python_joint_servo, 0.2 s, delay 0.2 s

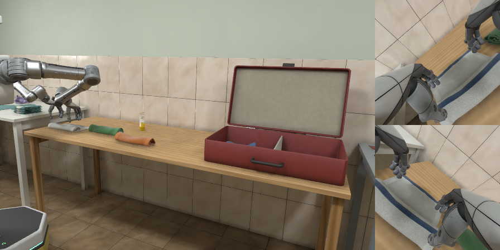R joints 76 50 -107 126 22 -69 111, 559 -100 89, 0 0 -100, 99 10 0, 63, tips 12 11 134, 25 90 135, 7 91 135, -11 91 131. L joints 70 48 -98 125 23 -74 104, 558 82 89, 0 1 -100, -99 11 0, 63, tips 12 -11 134, 25 -90 135, 7 -91 135, -11 -91 131. Torso joints 742. Base. Camera -894 -1730 518, 88 42 -22, 43 -90 3
right.servo_j([1.324, 0.875, -1.871, 2.199, 0.387, -1.199, 1.933])
right.gripper.move(0.063)
right.move_thumb(0.012, 0.011, 0.134)
right.move_index(0.025, 0.090, 0.135)
right.move_middle(0.007, 0.091, 0.135)
right.move_ring(-0.011, 0.091, 0.131)
left.servo_j([1.213, 0.832, -1.719, 2.187, 0.408, -1.294, 1.823])
left.gripper.move(0.063)
left.move_thumb(0.012, -0.011, 0.134)
left.move_index(0.025, -0.090, 0.135)
left.move_middle(0.007, -0.091, 0.135)
left.move_ring(-0.011, -0.091, 0.131)
torso.move(0.742)
base.move(0.000, 0.000, 0.000)

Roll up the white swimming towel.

right.servo_j([1.338, 0.847, -1.847, 2.056, 0.452, -1.100, 1.868])
right.gripper.move(0.039)
right.move_thumb(0.014, 0.023, 0.134)
right.move_index(0.025, 0.081, 0.135)
right.move_middle(0.007, 0.078, 0.135)
right.move_ring(-0.011, 0.079, 0.131)
left.servo_j([1.236, 0.807, -1.703, 2.043, 0.468, -1.196, 1.768])
left.gripper.move(0.035)
left.move_thumb(0.014, -0.027, 0.134)
left.move_index(0.025, -0.079, 0.135)
left.move_middle(0.007, -0.079, 0.135)
left.move_ring(-0.011, -0.079, 0.131)
